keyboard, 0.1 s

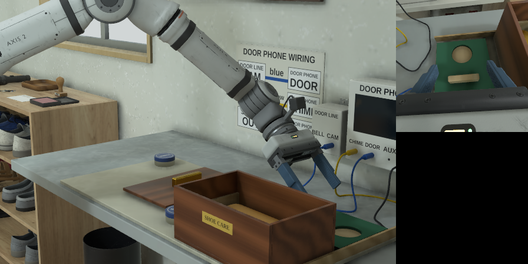R 233 390 1158, 47 65 -60, -79 0 -62, 88. Base. Camera 479, 0 24 97, 100 0 0

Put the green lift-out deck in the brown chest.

> f1 w1
